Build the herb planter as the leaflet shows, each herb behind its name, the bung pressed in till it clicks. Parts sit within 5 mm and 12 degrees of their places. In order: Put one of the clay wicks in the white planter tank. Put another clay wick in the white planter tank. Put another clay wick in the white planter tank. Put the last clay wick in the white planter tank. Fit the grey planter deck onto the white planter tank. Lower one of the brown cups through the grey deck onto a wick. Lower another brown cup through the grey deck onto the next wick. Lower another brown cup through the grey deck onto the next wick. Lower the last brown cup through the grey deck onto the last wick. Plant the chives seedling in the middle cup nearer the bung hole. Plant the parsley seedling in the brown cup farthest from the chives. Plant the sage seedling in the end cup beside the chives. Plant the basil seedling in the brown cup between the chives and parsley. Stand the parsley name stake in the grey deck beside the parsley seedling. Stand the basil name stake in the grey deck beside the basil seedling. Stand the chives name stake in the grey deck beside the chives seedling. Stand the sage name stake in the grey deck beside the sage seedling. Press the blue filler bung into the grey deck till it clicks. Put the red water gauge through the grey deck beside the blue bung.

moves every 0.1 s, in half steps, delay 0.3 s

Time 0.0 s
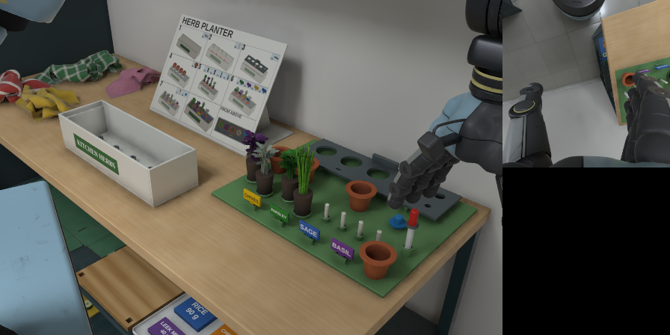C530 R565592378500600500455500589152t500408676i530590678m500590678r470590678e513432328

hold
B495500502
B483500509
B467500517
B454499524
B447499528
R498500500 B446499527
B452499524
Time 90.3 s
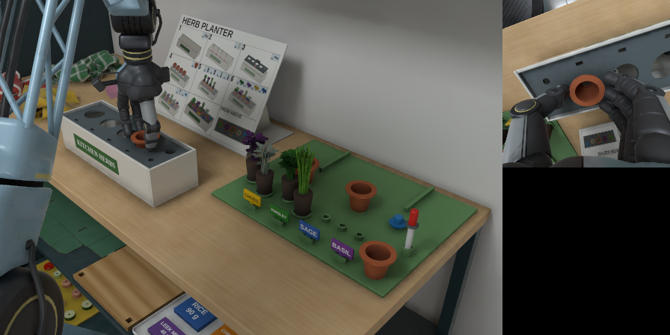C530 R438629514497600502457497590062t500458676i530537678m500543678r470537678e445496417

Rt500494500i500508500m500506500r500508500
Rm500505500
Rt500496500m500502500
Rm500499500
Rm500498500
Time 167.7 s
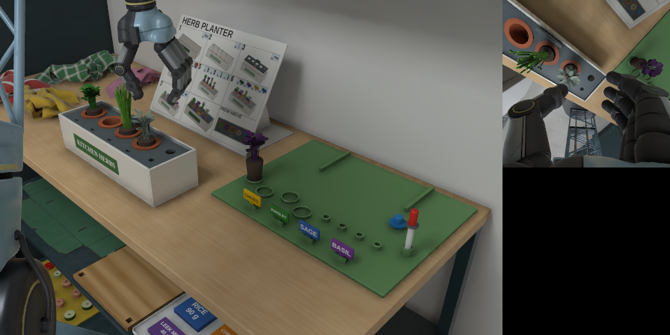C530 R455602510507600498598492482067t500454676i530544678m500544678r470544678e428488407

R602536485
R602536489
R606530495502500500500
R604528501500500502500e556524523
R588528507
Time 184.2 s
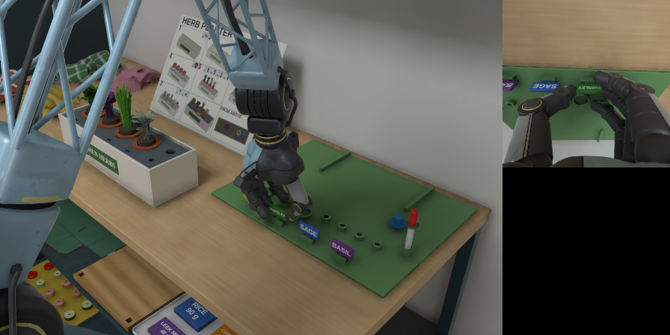C530 R514646465513598517430497571044t500472675i530520675m500539679r470519675e473487390

hold
hold
R500488500
R500474500
R496456502
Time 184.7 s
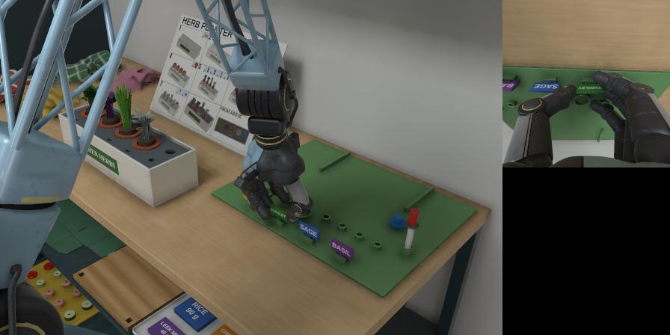C530 R514646465513598517430497571044t500471675i530520676m500539679r470519675e473487390

R490444504502500500500
R466434512502500498500
R442430519504500498500
R418436529504500496500
R408446531504498496500
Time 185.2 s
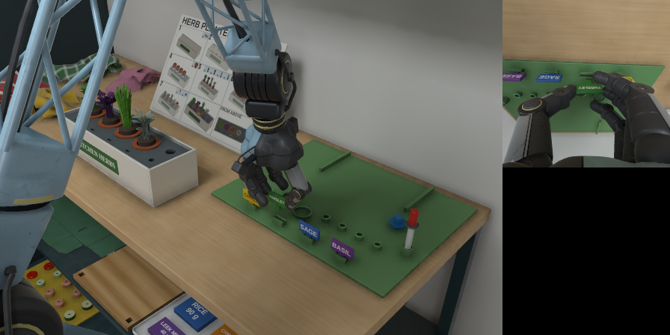C530 R511635466514597518430497571044t500471675i530520675m500539679r470519675e467482383

R402456535504498496500
R400460535506498496500
R399464537506500496500
R399466537506498496500
R397470539506498496500
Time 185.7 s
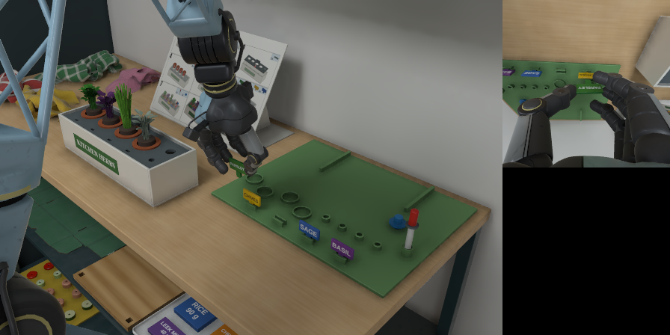C530 R488621474518596522429497570044t500471675i530520675m500539679r470519675e450476378

R397472539506498496500
R397474541506498496500
R399476543506498496500
R399478545506498496500
R397480545506500496500
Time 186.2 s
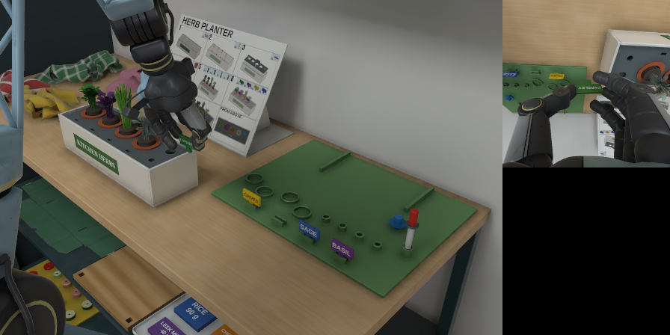C530 R461613484521594528428496569044t500471675i530520675m500539679r470519675e439474377

R397482547506500496500
R399484551508498494500
R401486553508498494500
R403490553506498496500
R403492559506498496500
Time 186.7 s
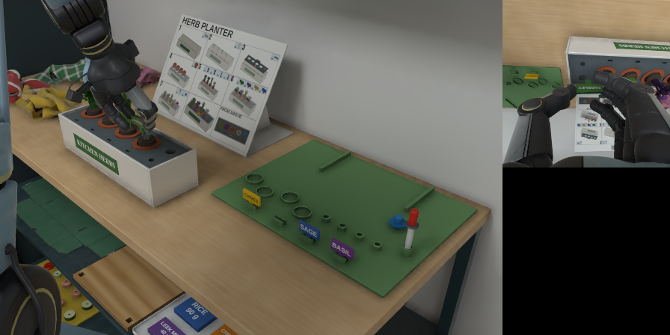C530 R433607498526591534427495568044t500471675i530520675m500539679r470519675e430475382

R405496561508500496500t500512497i500499500m500477494e467526554
R407500565508500494500
R413504569508500494500
R417510575508498494500
R423514579508500496500
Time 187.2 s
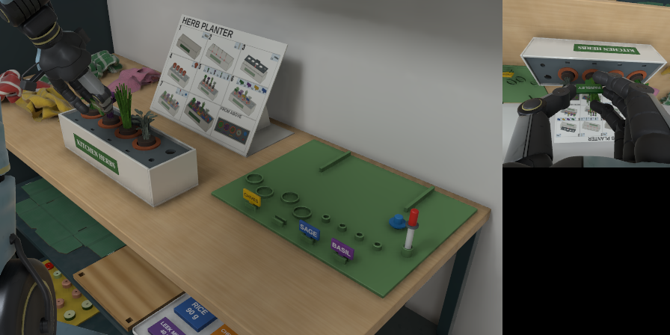C530 R411606512529588538427495568044t500471675i530519675m500538679r470519675e421481395

R433524583508500496500
R441532585508500494500
R455548575
R467556562506500496500
R483552538
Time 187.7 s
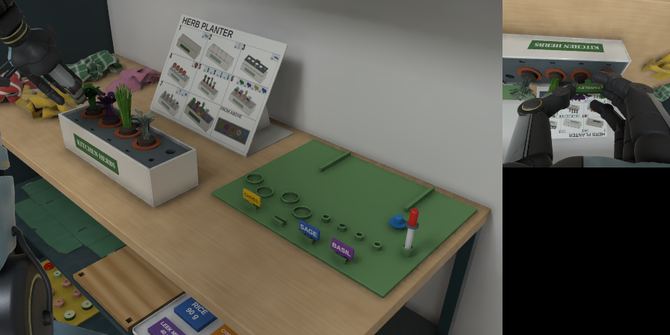C530 R392611533534584542427495568044t500471675i530519675m500538679r470519675e410494413

R494538516
R500524504
R502514500
hold
hold
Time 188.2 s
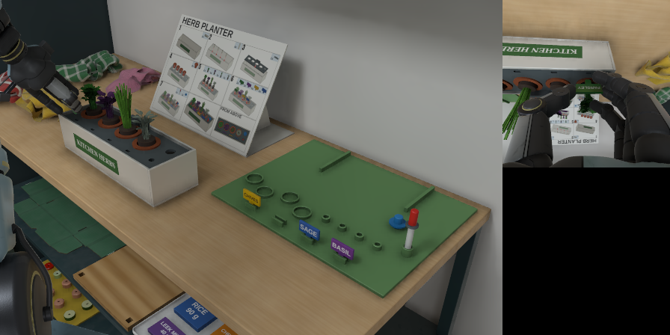C530 R387622542535582544427495568044t500471675i530519675m500538679r470519675e403503423

hold
hold
R504508502502498502500
R506514504504496502500
R504514504
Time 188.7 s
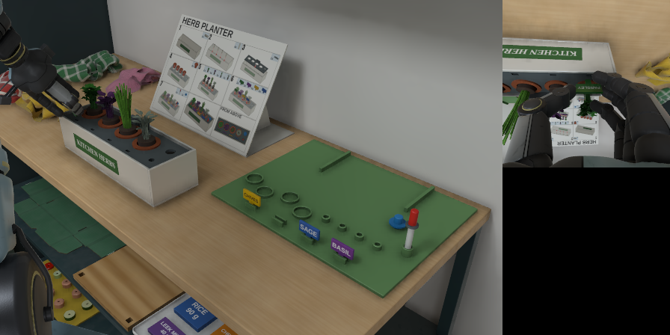C530 R387623542535582545427494568044t500471675i530519675m500538679r470519675e403504423

R500510500502500500500
R498508498
R498506498
R498504498
R496504496
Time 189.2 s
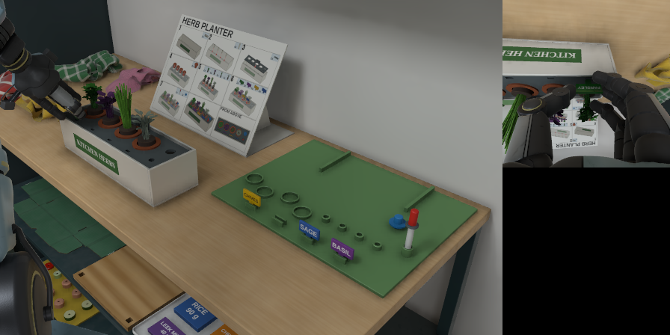C530 R387626543534582547426492567044t500471675i530519675m500538679r470519675e403504423

R496504494
R498502496498500502500
R502500500490500510500
R508498506480500520500
R514498512476500526500
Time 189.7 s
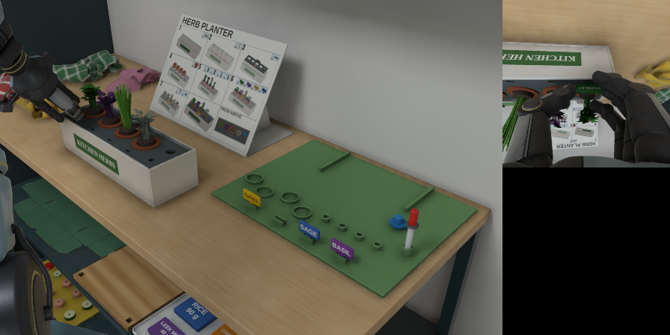C530 R386627542533582547426492567044t500471675i530519675m500538679r470519675e402504423

R516498512474500528500
R514500512474500526500
R516500512476500524500
R512502508482500518500
R506502506490500512500
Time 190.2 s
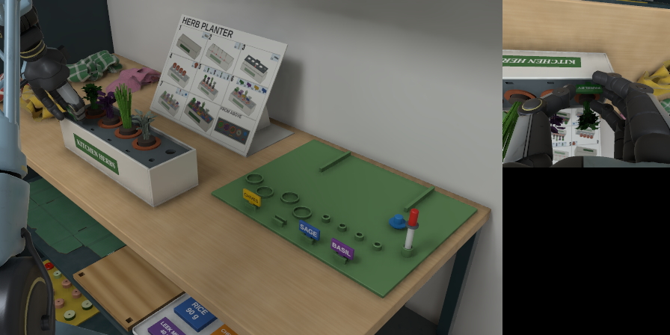C530 R388626544514595528428491569044t500471675i530519675m500538679r470519675e419508430

R502500502
hold
hold
hold
hold
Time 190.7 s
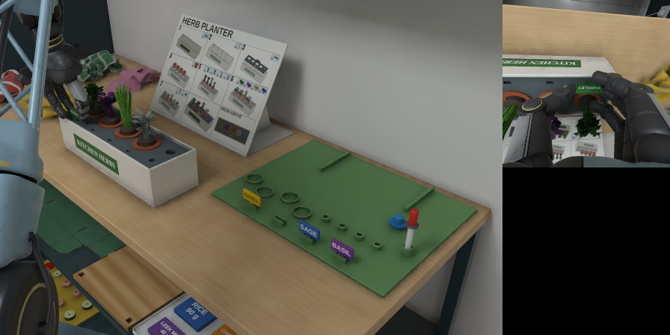C530 R389627545508597521429490569044t500471675i530519675m500538679r470519675e426511434

Rt500510498m500483496r500499500
Rt500503499m500494499r500499500
Rt500499500m500501500r500501500
R500500502i500501500
Ri500502500m500501500r500502500
Rt500499500r500502500
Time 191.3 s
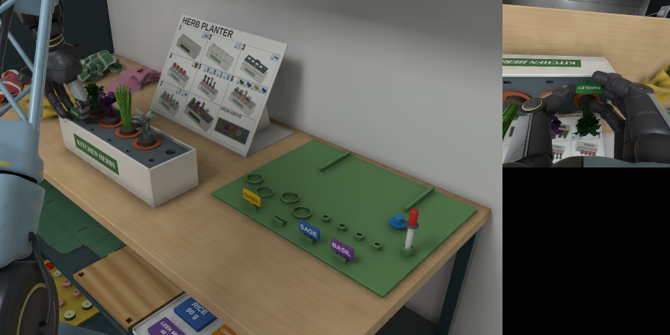C530 R389627545508597521429490569046t500469676i530519675m500539679r470518675e426511434

Rt500497500i500504500m500503500r500504500
R498498500t500494500i500509501m500505500r500509501
Rt500494500i500512502r500512502
R498500502t500498500i500508502m500499499r500508502
Rt500497500i500508501m500501499r500508501
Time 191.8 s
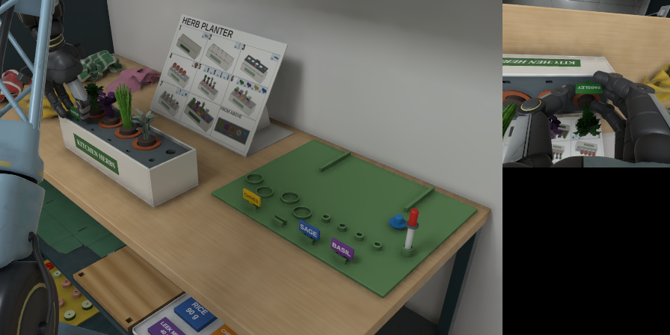C530 R389627546508597521429490569051t500467676i530522676m500541679r470522676e426512434

Rt500497500i500506501r500506501
Rm500501500
Ri500503500m500499500
Ri500502500m500497500r500502500
Rm500497500r500501500
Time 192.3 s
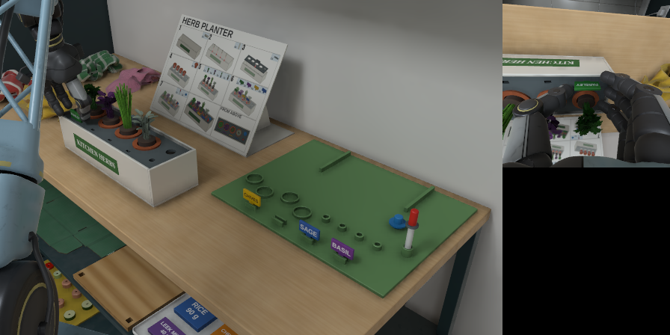C530 R389627546508597521429490569060t500461676i530536678m500544678r470536678e425512434

Rm500497500
Rm500497500
R500496498m500497500
R498484494m500496500
R494470488
R494450472m500498500
R501438452
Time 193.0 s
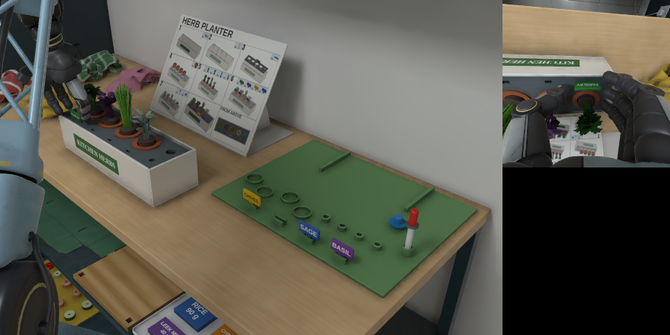C530 R389626545508597521429490569055t500461676i530537678m500539678r470537678e425511434

R519440430
R539454413498498500500e533432426
R555470405e539436423
R565480405496498500500t500499500i500501500m500501500r500501500
R573488409
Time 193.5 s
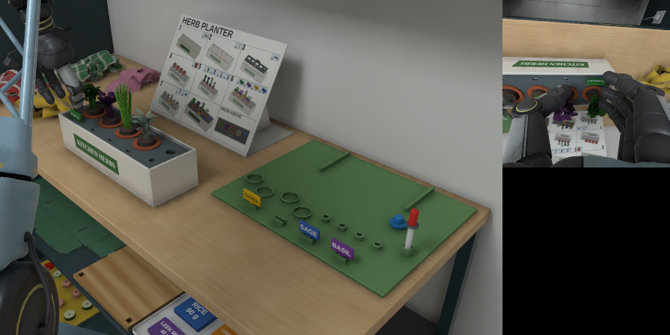C530 R392613531508597522428490569053t500461676i530537678m500537678r470537678e429497420

R577492413496498498500
R585496417
R587498421
R591502427496500500500
R595504431
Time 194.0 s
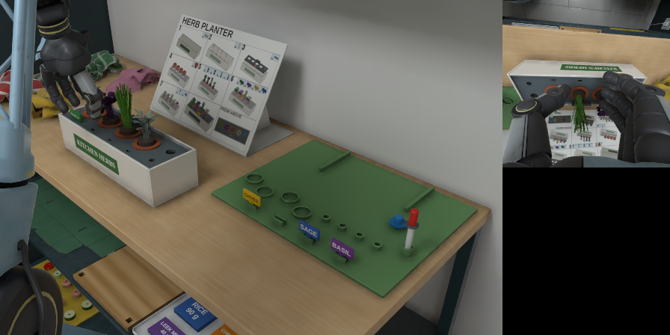C530 R410609508508597521427492568055t500460676i530538678m500538678r470538678e437483399

R597506433
R599508435
R599508439496502498500
R601510441
R601512445
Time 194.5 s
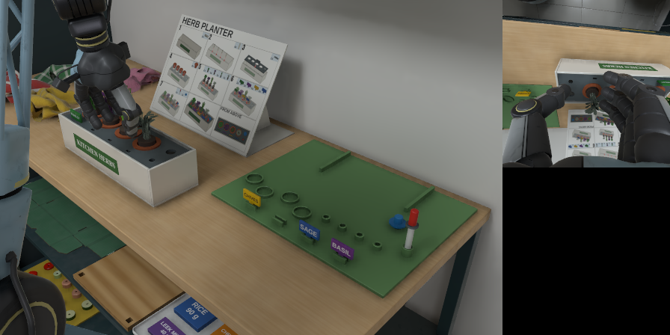C530 R437611488508598520427492568055t500460676i530538678m500538678r470538678e442476382

R603512445
R603512447498502498500
R603514447
R605514449
R605514449498502498500
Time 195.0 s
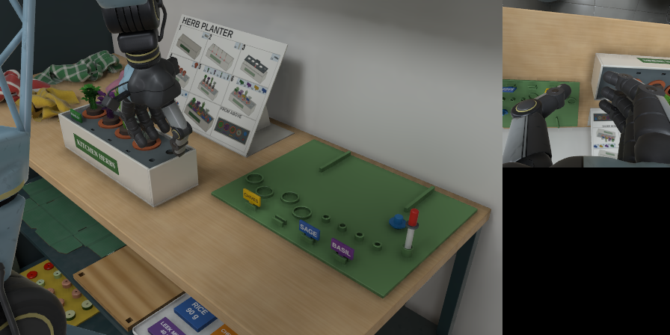C530 R461614475509598518427494569055t500460676i530538678m500538678r470538678e446474372

R605514451
R605516451
R607518451498502498500
R605518451
R603518453
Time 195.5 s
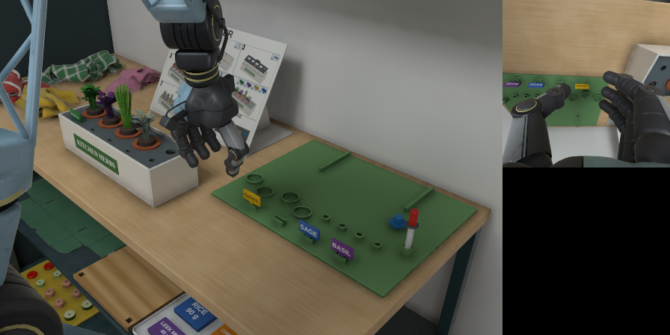C530 R488617462510598517428495569055t500460676i530538678m500538678r470538678e453473368

R605520451500502498500e548508491
R605522451
R605524451500502498500
R601528453
R599534455498502496500
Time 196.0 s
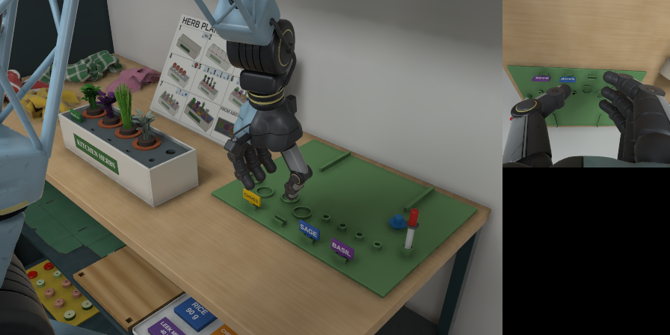C530 R515623449510598517429496570055t500460676i530538678m500538678r470538678e464476366

R589546459
R570556467
R544554479
R522542490
R506526498
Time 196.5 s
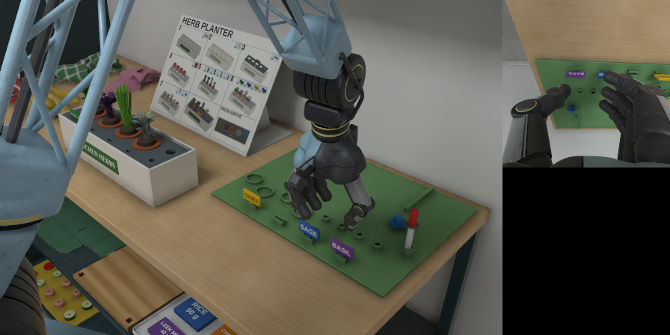C530 R540635438511598516430497571055t500460676i530538678m500538678r470538678e480481366

R500516500
hold
hold
hold
hold
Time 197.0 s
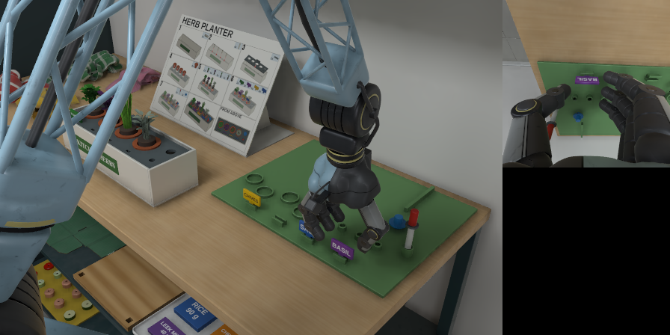C530 R542640437512598516429497571055t500460676i530538678m500538678r470538678e485485369

R498514500502502498500
R494526500t500501500i500499500m500498500r500499500
R494530500502500498500t500503500r500498500
R498522500t500501500m500499500r500499500
R500514500
R500508500t500502500i500499500m500498500r500498500
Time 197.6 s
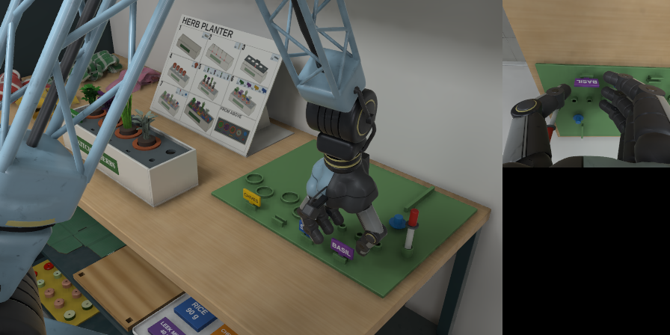C530 R541643437513598516430497571054t500460676i530537678m500537678r470537678e486486371

Rt500505500i500495500m500495500r500495500
R502500498t500509500i500492500m500491500r500491500
R502500496t500505500i500490500m500495500r500495500
R502500496t500499500i500495500m500500499r500495500
R502500496i500496500m500500499r500496500
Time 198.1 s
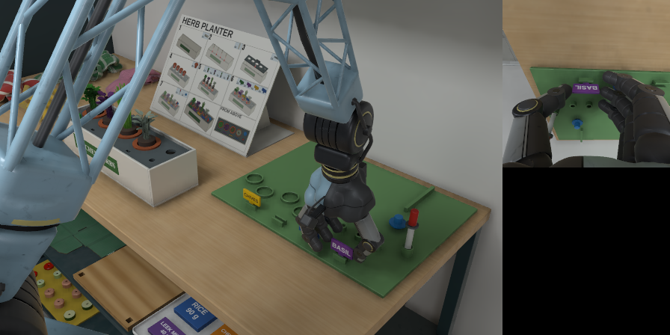C530 R541646437514598517430497571048t500463676i530535678m500535678r470534678e487487372

R504500498t500508498i500499499m500495498r500497499
Rt500516496i500496499m500491499r500495499
Rt500521494i500494498m500488498r500493498
R500500498t500517495
Rt500515496i500495499m500482496r500495499
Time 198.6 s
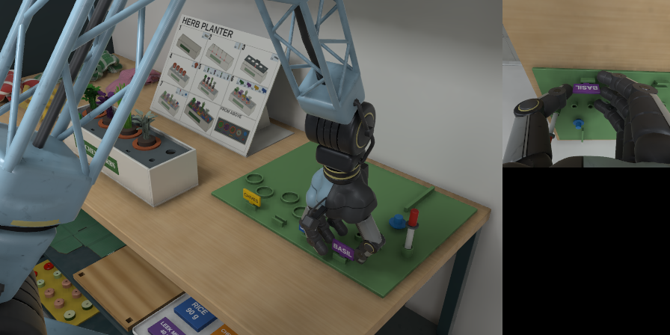C530 R542646436514598517430497571045t500467676i530526677m500535678r470526677e487487371

Rm500479495r500497499
hold
R500498500i500498499m500478495
R500486500
R500472500
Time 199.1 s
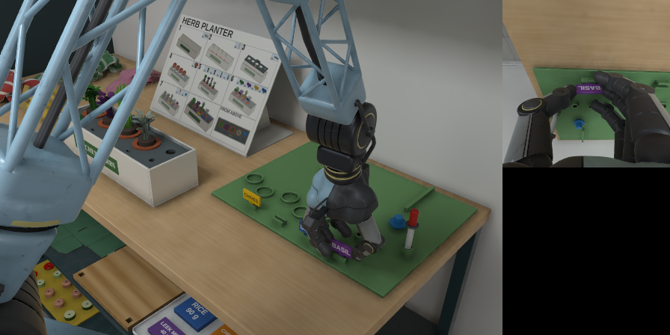C530 R542646436514598517430497571044t500471675i530520676m500539679r470519676e487487371

R496456502
R488446508
R464438524502500500500
R439436537502500498500
R419446549502500496500
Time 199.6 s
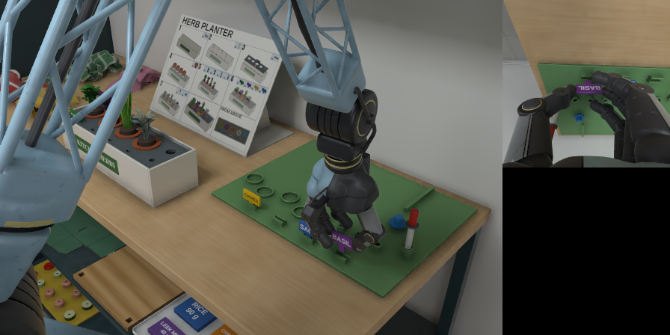C530 R541638437514598517430497571044t500471675i530519675m500539679r470519676e482483367

R409458555502500496500
R405468557504498496500
R403472557504498496500
R403476557504500496500
R403478559504500496500
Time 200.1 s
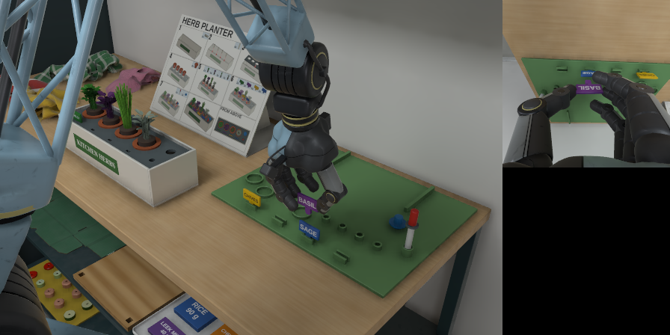C530 R521625449517597520430498571044t500471675i530519675m500539679r470519676e465476367

R401480557506500496500
R401478555506498496500
R401478555504498496500
R399478555504498496500
R399480555506500496500
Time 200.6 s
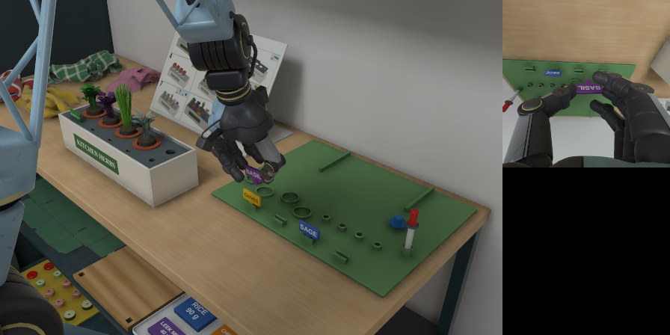C530 R496619464521595524429498571044t500471675i530519675m500539679r470519676e451473370

R399480553506500496500
R399480551506498496500
R397480551506498496500
R397480551506498496500
R397480551506498496500
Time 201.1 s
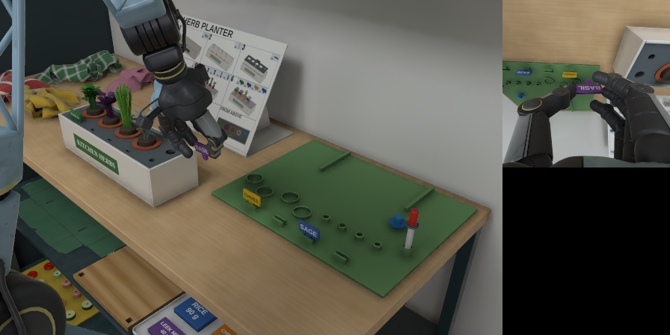C530 R470614478525593528429498570044t500471675i530519675m500539679r470519676e441473373

R399482551506498496500
R399482551506498494500
R399484553508498494500
R399488555508498496500
R401492559508498496500e475520548
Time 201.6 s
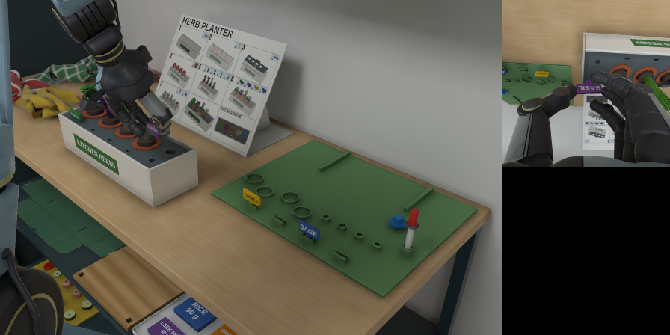C530 R441608493529590533428498569044t500471675i530519675m500539679r470519676e434474379

R405496563506498496500e475524558
R407502569508500494500e469530564
R413508573508500494500e463534569
R421520579508500494500
R431530583508500496500
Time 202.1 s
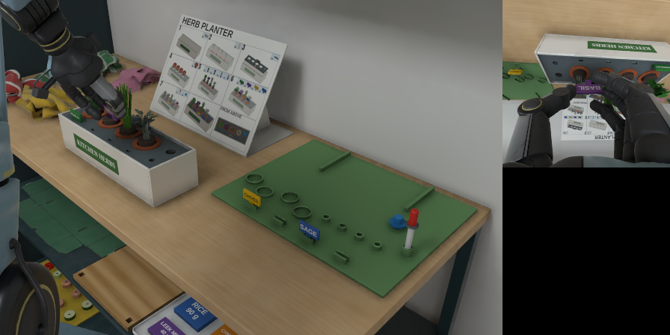C530 R418607508533586538427497569044t500471675i530519675m500539679r470519676e426480392

R445546575508498496500
R459556559506498496500
R478554536
R492542518504500500500
R500526504
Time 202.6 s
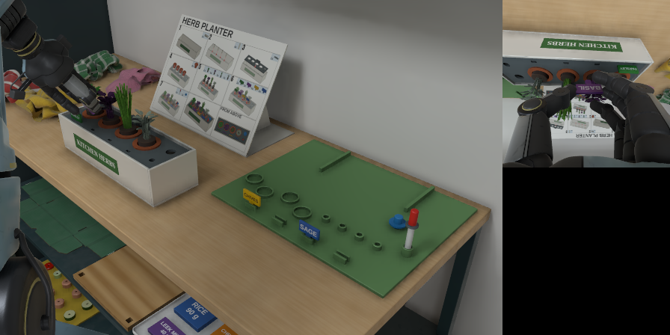C530 R402616527536583543427497569044t500471675i530519675m500539679r470519676e416492412

R502516498
hold
hold
hold
hold
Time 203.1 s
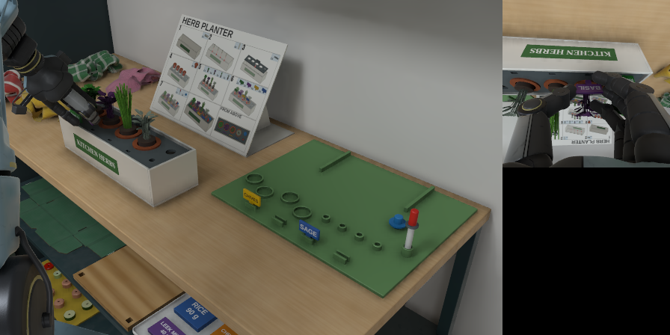C530 R400623529536582544427496568044t500471675i530519675m500539679r470519676e414495416

R504508502504498502500t500512497i500500501m500477494r500499500
R506514500508496504500
R504516498508498504500
R500510496
R498508498
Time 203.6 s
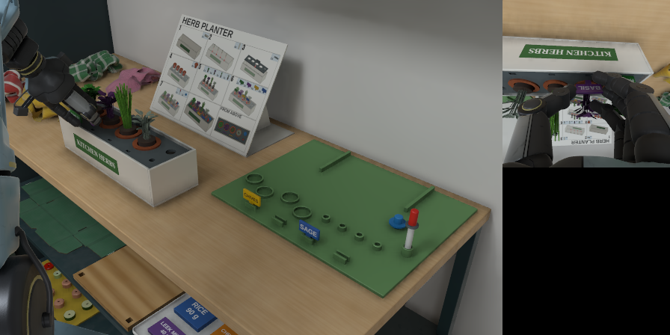C530 R401624530535581547427493567044t500471675i530519676m500538679r470518675e414495415

R496508498
R496506496
R496504496
R496504496
R498504496498500502500
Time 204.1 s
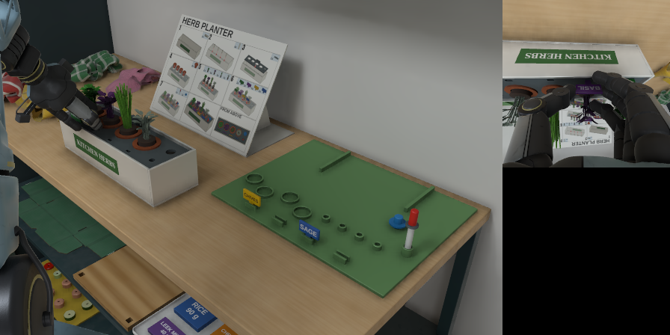C530 R401626529534581548426491567044t500470675i530519676m500538679r470518675e413495415

R502502500490500512500
R508498506480500520500
R514496512474500526500
R514498512474500528500
R516500512474500526500
